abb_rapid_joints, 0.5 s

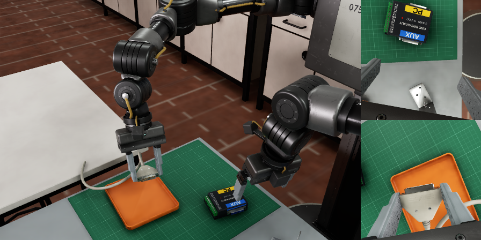R joints 88 25 -98 63 -65 14 56, 662 -193 118, 9 33 -94, 97 -26 0, 54. L joints 89 13 -96 99 -70 3 71, 480 18 130, -6 -25 -97, -97 26 0, 110. Torso joints 708. Base. Camera 984 419 752, -47 -67 -57, -82 58 -1
T_ROB_R: MoveAbsJ [87.8,24.9,-98.2,63.4,-64.5,13.9,56.2], vmax, fine, tool0;
T_ROB_R: g_MoveTo 53.8;
T_ROB_L: MoveAbsJ [88.9,13.1,-95.7,98.5,-70.2,2.9,70.7], vmax, fine, tool0;
T_ROB_L: g_MoveTo 110.0;
Set_torso [708.3];
Set_base [0.0,0.0,0.0];

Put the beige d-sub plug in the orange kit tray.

T_ROB_R: MoveAbsJ [85.1,24.4,-98.6,61.9,-62.3,12.6,55.0], vmax, fine, tool0;
T_ROB_R: g_MoveTo 43.0;
T_ROB_L: MoveAbsJ [89.2,13.3,-95.6,98.9,-70.8,3.6,71.0], vmax, fine, tool0;
